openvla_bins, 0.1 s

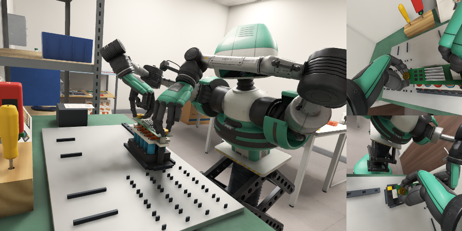R -112 -5 751, -13 96 24, 99 15 -6, 20, tips 15 29 125, 25 64 126, 7 64 126, -10 40 66, -22 39 59. L -24 37 619, -12 96 24, 54 -14 83, 20, tips 15 -29 125, 24 -64 126, 6 -64 126, -10 -40 66, -22 -39 60. Base. Camera 313, 13 -96 -24

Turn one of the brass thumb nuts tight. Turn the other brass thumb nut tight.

128 128 128 127 136 130 11 128 133 127 127 126 127 127 128 127 128 128 128 128 128 127 128 128 128 127 134 130 13 128 127 127 128 130 127 128 130 127 128 128 127 129 128 127 128 128 128
